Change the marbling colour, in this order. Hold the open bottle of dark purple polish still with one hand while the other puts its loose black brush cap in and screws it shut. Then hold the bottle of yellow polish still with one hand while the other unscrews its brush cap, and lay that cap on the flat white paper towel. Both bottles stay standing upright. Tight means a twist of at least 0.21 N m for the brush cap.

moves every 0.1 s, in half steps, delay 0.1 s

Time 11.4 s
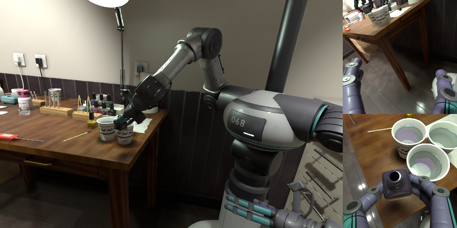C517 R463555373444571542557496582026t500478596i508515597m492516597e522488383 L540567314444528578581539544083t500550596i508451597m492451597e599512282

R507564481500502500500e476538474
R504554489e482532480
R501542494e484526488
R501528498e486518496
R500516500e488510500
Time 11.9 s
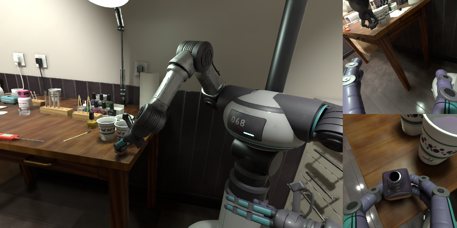C517 R464570369445571544558495581026t500478596i508515597m492516597e515498376 L540567314444528578581539544083t500550596i508451597m492451597e599512282

R500510500
hold
Ri500481491
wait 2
R500502500t500513497i500489497m500489497 Lt500497500i500503500m500503500
R498502499t500501500i500499500m500499500 Lt500493500i500507500m500507500
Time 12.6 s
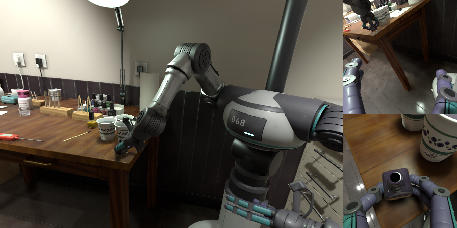C517 R464572369445571544558496581026t500478596i508515597m492516597e514500376 L540567314444528578581539544083t500550596i508451597m492451597e599512282

R498500499t500499500i500500501m500501500 Lt500490500i500510500m500510500
R498500499i500501500 L496500502t500490500i500508500m500508500
Rt500499500m500500499 L477498514501498498500t500489502i500508502m500508502
R501496498t500499500m500500499 L456496530505496496500t500503500i500500499m500500499
R511476493t500495500i500504500m500504500 L436496543507494492500t500502499i500502499m500502499
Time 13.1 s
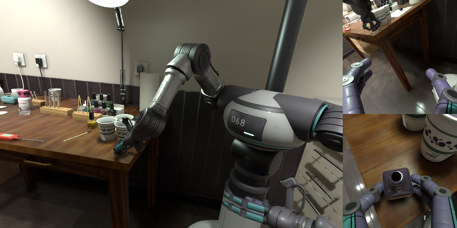C517 R464572368445571544558495581030t500476596i508518597m492519597e514500376 L536566316443528577581538545063t500537597i508462598m492462598e598512282

R522452490499502497500t500491500i500510499m500510500 L422496551508494491500t500501499i500501499m500501499
R521428503496504484500t500490500i500513499m500512500 L415494556511492490500t500497499
R511410525493504470500t500494500 L410494560511490490500t500483500i500513500m500513500e423514519
R498408550488506462500t500498500i500506500 L409494562512488488500t500499500i500501500m500501500e421514527
R490418571485508456500t500501500 L409494562513488487500i500499500m500499500
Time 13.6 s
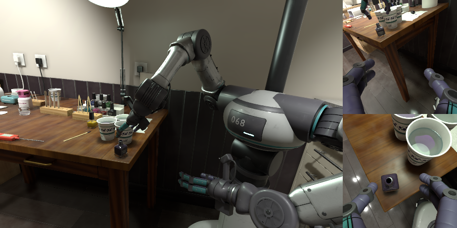C517 R468552373461583541560489580051t500467596i508530597m492530597e514488392 L511565333440527575580524555050t500530597i508469597m492469597e575516287

R485446591483510455500 L407494561513488487500t500507499
R480472607480512455500 L407494561513488489500
R480488614479514457500t500501500 L410494560513488489500
R479498616475514459500 L413494560512490488500i500499500m500499500
R480500614472512465500 L419496554511492490500
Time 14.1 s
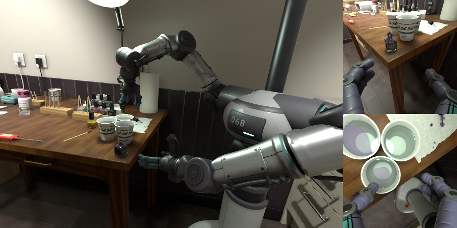C517 R464544398499596526561480576051t500468596i508531597m492531596e507488417 L489564348436525572576509564062t500537596i508464597m492464597e559521296

R482500615472512469500 L426498549509494493500
R484500616472510474500 L438506542505494496500
R482502615470508480500 L449514535504496498500
R481508612470506484500 L466524526504498498500
R483520609471506487500 L481528516
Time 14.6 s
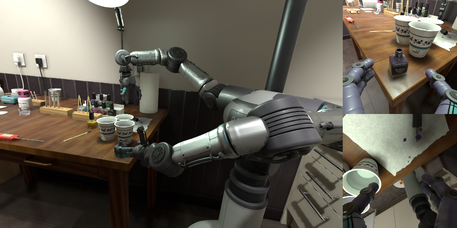C517 R459545432526596494564487576051t500468596i508531597m492531596e503504442 L471566361434524571573500568062t500537596i508464597m492464597e545528316

R486540592475504492500 L491518507
R490556571477500496500 L498506503
R493562550482500499500
R497560533488500500500
R500552516493500500500 L501498498
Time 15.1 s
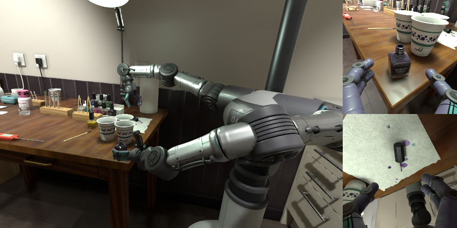C517 R457558449531592475565499576051t500468596i508531597m492531596e498518444 L469569362434524571573500568062t500537596i508464597m492464597e544531318

R501542503
R501524498
hold
R500500500
hold
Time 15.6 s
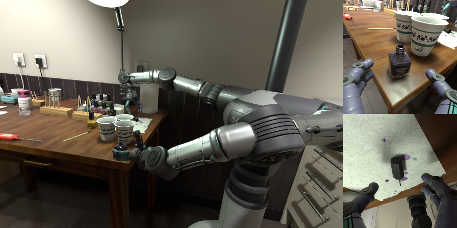C517 R457566450531591473565500576051t500468596i508531597m492531596e497523445 L470569362434524571573500568062t500537596i508464597m492464597e544531318

hold
R499514497500498500500t500501500i500498500m500498500
R501532494500496500500t500504500i500495500m500494500
R501536494
R502530497500498500500t500504500i500495500m500495500
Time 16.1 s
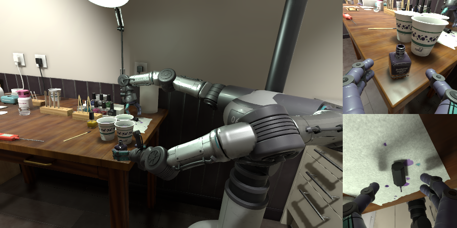C517 R457570449531591474564500577046t500470596i508528597m492528596e497524445 L469569362434524571573500568062t500537596i508464597m492464597e544531318

R503520499t500503500i500495500m500495500
R503510499t500505500i500495500m500495500
Rt500505500i500495500m500495500
R500500500t500505500i500495500m500495500
Rt500505500i500495500m500495500
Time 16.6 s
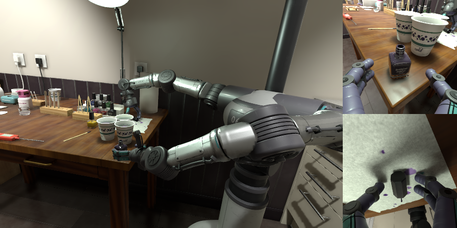C517 R457574449531591474563500578034t500476596i508522597m492521597e497525446 L470569362434524571573500568062t500537596i508464597m492464597e544531318

Rt500505500i500495500m500495500
Rt500505500i500495500m500495500
Rt500505500i500495500m500496500
Rt500505500i500495500m500496500
Rt500505500i500495500m500496500
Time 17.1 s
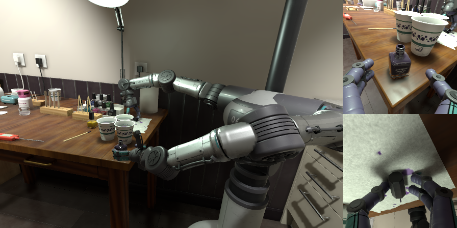C517 R457574449531591474563500578022t500483596i508518597m492515597e497525446 L470569362434524571573500568062t500537596i508464597m492464597e544531318

Rt500505500i500494500m500496500
Rt500505500m500495500
Rt500500499i500494500m500501500
R500498500t500499500i500494500
R500494500m500500499
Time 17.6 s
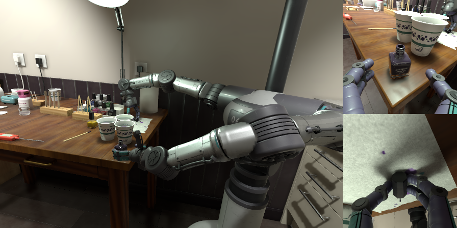C517 R457574449531591474563500578015t500486596i508513597m492513597e497525446 L470569362434524571573500568062t500537596i508464597m492464597e544531318

R500490500t500506499i500497499m500495499
R499484502t500513495i500493496m500491497
R495480504t500518492i500489494m500487495
R492482505t500518491i500487494m500487495
R495484504t500516492m500487495
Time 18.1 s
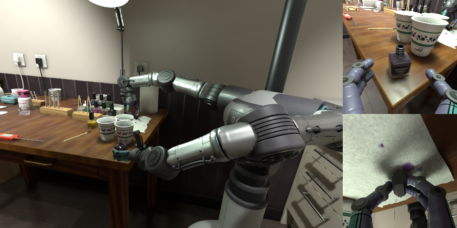C517 R456570449531591474563500578012t500488596i508511597m492511596e496525445 L470569362434524571573500568062t500537596i508464597m492464597e544531318

R499490502
R500496500
hold
hold
R503500499 L523498488t500498500i500501500m500501500
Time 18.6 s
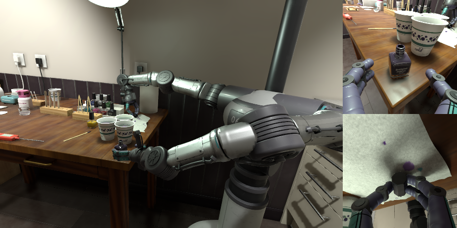C517 R456569450531591474563500578011t500488596i508511597m492511596e495526443 L469569362434524571573500568062t500537596i508464597m492464597e544531318

R507500500 L548496482501498498500t500494500i500505500m500505500
R513500498 L564496506510496492500t500491500i500508500m500508500e531492441
R514500497 L571500538521494480500t500489500i500511500m500511500
R518502497 L565506558538490464500i500506500m500506500
R522502495 L557506565552486449500i500505500m500505500
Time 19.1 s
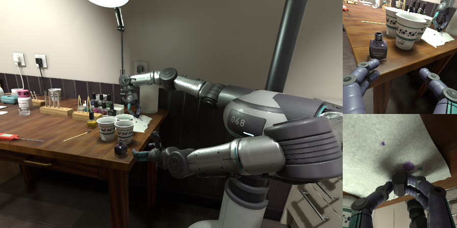C517 R459569449531591474563500578011t500488596i508511597m492511596e498523447 L484569365433523571569483570045t500528596i508472597m492472597e550531306

R524502496 L546508563557484444500t500503500i500503499m500503499
R522504490 L538510560558484442500t500486497i500517497m500517497
R521504485500496500500e516472508 L531510561559484440500t500498500i500502500m500502500
R524502491500498500500e508440486 L524512566559484440500t500484496i500510498m500510498
R524500498e512448488 L514514569558484442500t500505501i500494501m500494501
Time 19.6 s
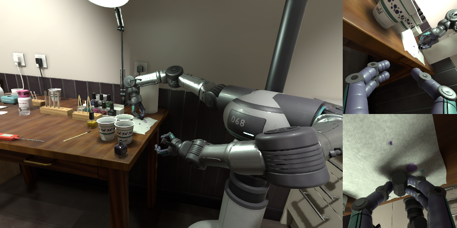C517 R465570446532591475562500579011t500488596i508511597m492511596e505520454 L495571383435520573532420550026t500520595i508482596m492482596e548536308

R523502500500504500500e513468498 L508514572555486444500
R520502498500502500500e510476499 L502514571544490454500
R516500496e508478495 L498512562531492467500
R511500497e506484494 L498510550518496483500
R508500498 L498508538
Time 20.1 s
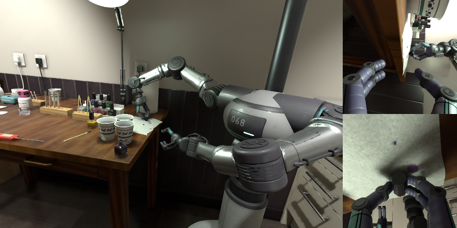C517 R470571446531592474563500578011t500488596i508511597m492511596e508509452 L496575402435517574488402513036t500524596i508477597m492477597e545549322

L498504522
hold
R500500500
hold
L500498500495502504500t500502500i500498500m500498500
L497492501477512526500t500505500i500494500m500494500
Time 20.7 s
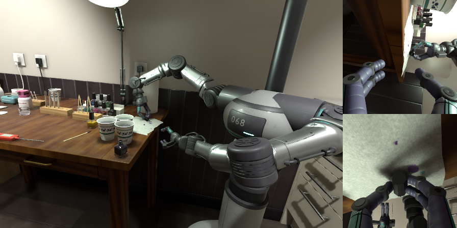C517 R471571446531591474563500578011t500488596i508511597m492511596e508509452 L496576405435517574489402513036t500524596i508477597m492477597e544549325

L496484500458522550500t500509500i500491500m500491500
L495482501451528562500t500511500i500489500m500489500e493464500
L493482500452528564500t500512500i500488500m500488500e496474500
L493484500454528565500t500512500i500488500m500488500e497480501
L493486503454528565500t500512500i500488500m500488500e498486503
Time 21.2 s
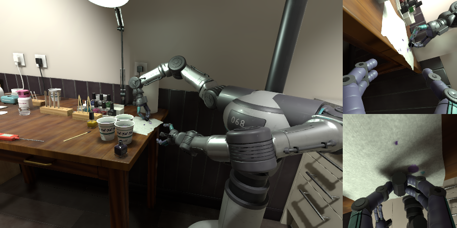C517 R471571446531591474563500578011t500488596i508511597m492511596e508509452 L494572405444517581542421546061t500537596i508464597m492464597e542541326

Rt500515493m500487494 L492488505455526566500t500511500i500488500m500488500
L491488507459526569500t500508500
L489494510460528570500
L486500512465526565500
L485508517479518543500e494500534
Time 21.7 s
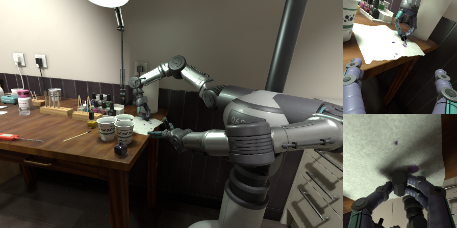C517 R471571446531591474563500578011t500488596i508511597m492511596e508509452 L492570407453517587584478550083t500550596i508450597m492450597e542540328

L489514519490508517500e499528525
L494510510e504528509
hold
L500500500
hold
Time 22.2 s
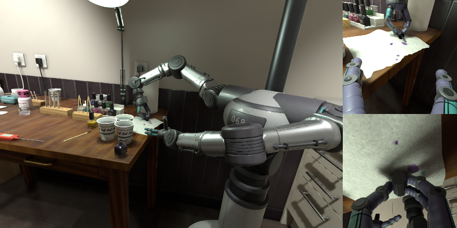C517 R471571446531591474563500578011t500488596i508511597m492511596e508509452 L490572410456518588590500544083t500550596i508450597m492450597e541543333

hold
R500498500e500500496 L500498500e499504497
Re502504492 Le499508495
Re503508490 L500498500e497510493
Re504510489 Le498510492
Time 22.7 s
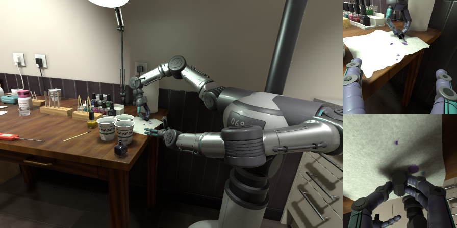C517 R471571446531592474563500578011t500488596i508511597m492511596e508509451 L489572410456518588590500544083t500550596i508450597m492450597e541544332

Re506512490 Le500512493
Re505512491 Le499510495
Re504510493 L500500500e499508497
R500500500 Le499508497
hold
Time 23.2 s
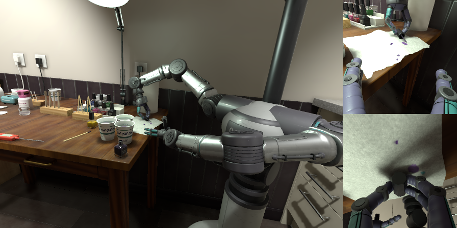C517 R471571446531592474563500578011t500488596i508511597m492511596e509512449 L489572410456518588590500544083t500550596i508450597m492450597e541547331

hold
hold
hold
hold
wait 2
Le502516497
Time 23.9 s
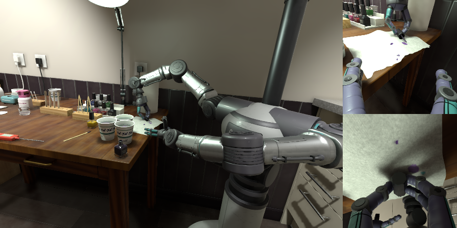C517 R471571446531591474563500578011t500488596i508511597m492511596e509513449 L489572410456518588590500544083t500550596i508450597m492450597e541548330

hold
Le501514498
hold
hold
Le505512496
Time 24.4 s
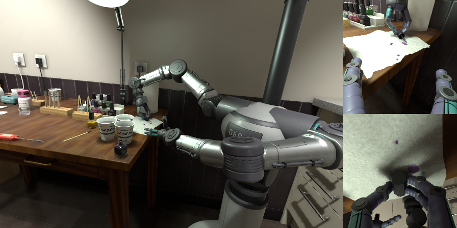C517 R471571446531591474563500578011t500488596i508511597m492511596e509513449 L489572410456518588590500544083t500550596i508450597m492450597e541551330

hold
hold
L499502506502500501500
L498504515
L498506520502500501500e503528518
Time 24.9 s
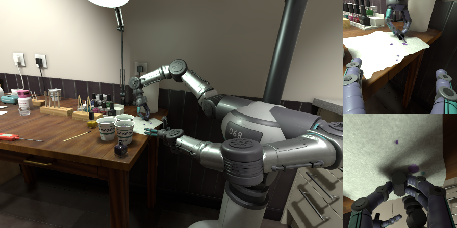C517 R471571446531591474563500578011t500488596i508511597m492511596e509513449 L489572412456517588590500544083t500550596i508450597m492450597e542553331

L499508518e503532518
L496508511e505530515
L497506505
L499506502
hold
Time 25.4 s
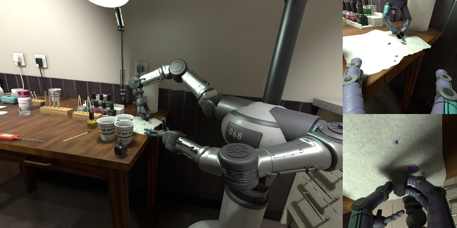C517 R471571446531591474563500578011t500488596i508511597m492511596e509513449 L488574414456516588590500544083t500550596i508450597m492450597e542559334

hold
L501502498m500501500
hold
L500502500
Rt500515494m500486494 L500504500
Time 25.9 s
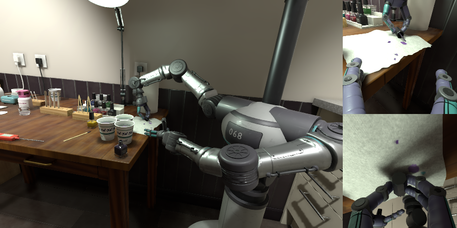C517 R471571446531591474563500578011t500488596i508511597m492511596e509513449 L489574414456516588590501544083t500550596i508450597m492451597e543559334

hold
hold
hold
Lm500501500
L500504500
R500498500
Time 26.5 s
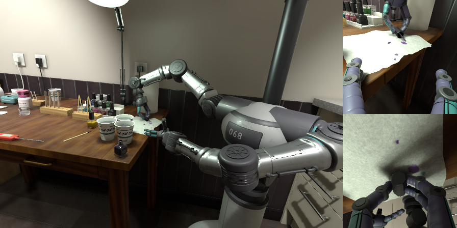C517 R471571446531591474563500578011t500488596i508511597m492510596e509513449 L489575414456516588590501544083t500550596i508450597m492451596e543560334

R499498502 L500506500
R498498503
R498496503
R495496504
R494494506 Lm500501501
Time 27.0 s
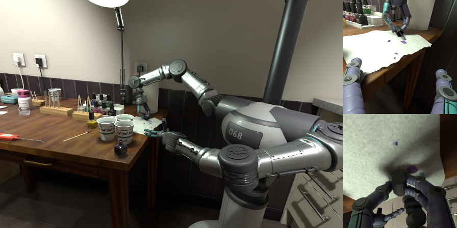C517 R470570446531592474563500578011t500488596i508511597m492510596e509513449 L489575414456516588590502544083t500550596i508450597m492450596e543560334

R493494508
R493494508
R493494508
R493492508
R493492508
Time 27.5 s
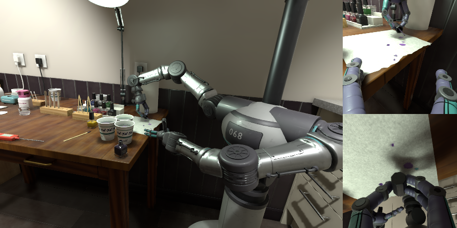C517 R468568448531591474563500578011t500488596i508511597m492510596e508514448 L489575414456516588590502544083t500550596i508450597m492451597e543560334

R494494506
hold
hold
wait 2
Re504508512
R500498500e507512516 L500504500t500499500i500501500m500502500
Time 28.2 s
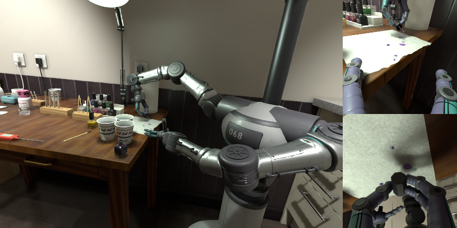C517 R468567449531591474563500578011t500488596i508511597m492510596e507515448 L489575414456516588590502544083t500550596i508450597m492451597e543560334

R499480495511490497500e499496495 L500498500t500495500i500505500m500505500
R497456486525476494500 L501488498t500492500i500508500m500508500
R496446479535468493500 L511480478t500490499i500510499m500511500
R497446475536464494500 L522476455501498498500t500492501i500501500m500502501
R498448468535462496500e496456437 L523474427499494497500t500484502i500511502m500512502
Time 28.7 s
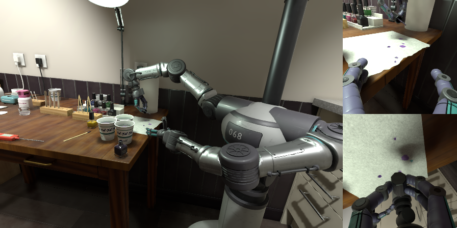C517 R467560447537593494551485585011t500487596i508511597m492510596e506512444 L489572413456516588590501544073t500543596i508458597m492458597e542557331

R498452464534460497500 L515470406498490496500t500503500i500501500m500502500
R499456462535460500500t500516492i500488495m500487494 L506468394497486498500t500502499i500503499
R500460458534458502500 L497472389497482498500t500504498i500500498m500500498
R499462455530456504500 L477478391497480498500t500496500i500503500m500503500
R500464453529456506500 L455484396495480497500t500475497i500519499m500519499
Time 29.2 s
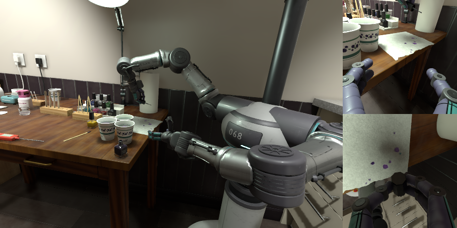C517 R466547438532587539516455588011t500488596i508511597m492510596e507501428 L492565387447519583584500554065t500539597i508463597m492463597e548545309

R500468449527456509500 L440490410495482497500t500499500i500501500m500499500
R501470444523454512500 L433496425497484498500i500497499m500496499
R502472443521452512500e520482479 L437506438498488499500e495530509
R500474442520452514500e540474461 L442512453498490499500e489536519
R501478440513452517500 L457524474m500498500
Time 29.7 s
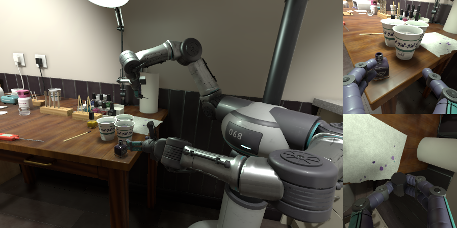C517 R466538424501575566485434574011t500488596i508511597m492510596e515493418 L476563364435523573575500566058t500535597i508466597m492466597e551546304

R503480434510452518500 L475534494i500499500
R503486434505452519500 L487526506
R501490433499454521500
R502492431492456521500
R500498430487458522500e501498529
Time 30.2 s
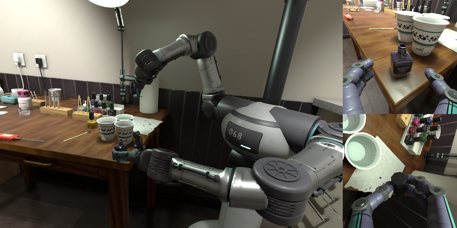C517 R465534406458565563468425557011t500488596i508511597m492510596e526487410 L469569361433524571573500568062t500537596i508464596m492463597e549553309

R501504433478464522500e477508549
R500508434468468523500e476510544 L500500500
R500512437462474521500e484508530
R500516442455480520500e489506519
R498524445449486516500
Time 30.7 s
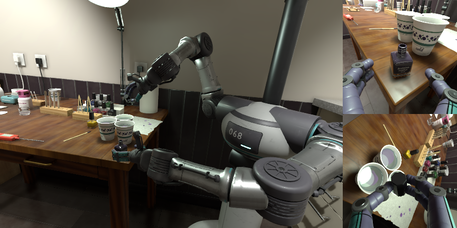C517 R465535387428563529465431564011t500488596i508511597m492510596e523488419 L469569361433524571573500568062t500537596i508464596m492463597e549553309

R500530449443490513500
R500534453438496509500
R501540459435500507500
R499544467435504503500
R499546474439506501500
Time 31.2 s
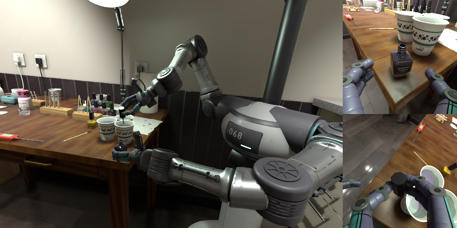C517 R465543372419558489466469589011t500488596i508511597m492510596e519491421 L469569361433524571573500568062t500537596i508464596m492463597e549553309

R500530484459504499500
R501510494484502500500
R500500500
hold
hold
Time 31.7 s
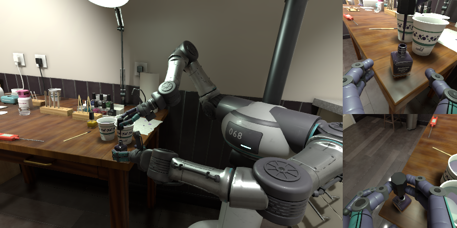C517 R464550368419553475468497595011t500488596i508511597m492510596e511496424 L469569361433524571573500568062t500537596i508464596m492463597e549553309

hold
L493504508t500497499i500504500m500503500
L486508515t500495499i500506500m500505500
L485510517
L486510515t500497500i500506500m500505500
L487508513i500506500m500505500
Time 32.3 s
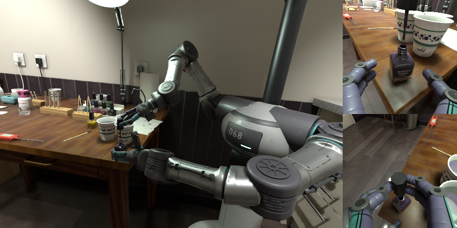C517 R464550369419553475468497595011t500488596i508511597m492510596e511496424 L467570363434524571573500568054t500533596i508468596m492467597e547554313

L488508512i500506500m500505500
L492506509t500498500i500505500m500505500
L493504508t500497500i500505500m500505500
Lt500496500i500505500m500505500
Lt500496500i500505500m500505500
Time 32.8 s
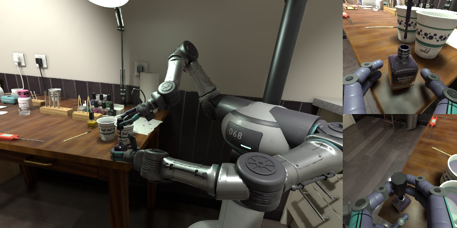C517 R464550369419553475468497595011t500488596i508511597m492510596e511496424 L464573366433524571573500568043t500530596i508476596m492474597e545556319

Lt500495500i500505500m500505500
Lt500495500i500505500m500505500
Lt500495500i500505500m500505500
Lt500495500i500505500m500505500
Lt500501500i500499500m500505500
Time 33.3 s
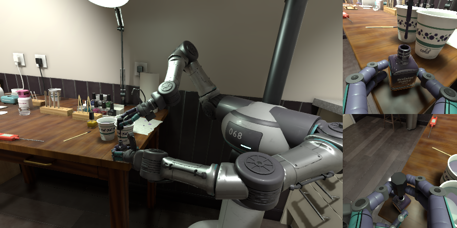C517 R464550369419553475468497595011t500488596i508511597m492510596e511496424 L464573366433524571573500568033t500525596i508482597m492480597e545556318

Lt500501500m500505500
L502502501t500492499i500506499m500505499
Rt500516492i500489496 L502504501t500474490i500519493m500516493
L500504500t500463479i500529486m500527486
Lt500462474i500531482m500530482
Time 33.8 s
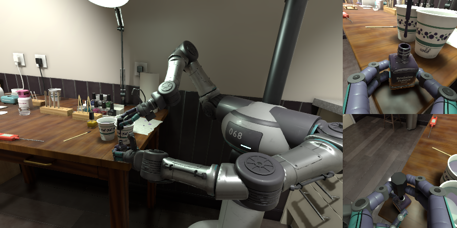C517 R464550369419553475468497595011t500488596i508511597m492510596e511496424 L464573367433524571573500568027t500522595i508483596m492484596e545556319

Lt500463474i500531482m500531482
hold
Lt500464475
R500504500502500501500
R501508498503500502500
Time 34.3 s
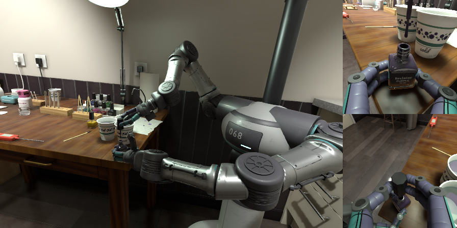C517 R464550369419553475468497595011t500488596i508511597m492510596e511496424 L464573367433524571573500568026t500520595i508483596m492484596e545556319

R501512498503500502500
R500516500
R500522500
R500526500
R500528500
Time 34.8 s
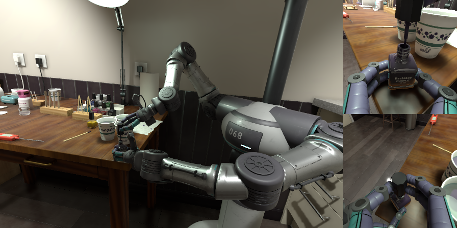C517 R465555368418552476468495595011t500488596i508511597m492510596e509497422 L464573366433524571573500568026t500520595i508483596m492484596e545556319

R500526500
R500522500
R500518500
R500514500
R500510500
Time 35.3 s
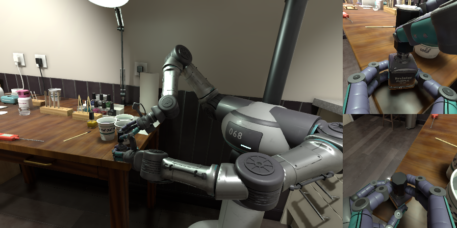C517 R465561368418552476469495595011t500488596i508511597m492510596e505501420 L464573366433524571573500568026t500520595i508483596m492484596e545556319

hold
hold
hold
hold
hold
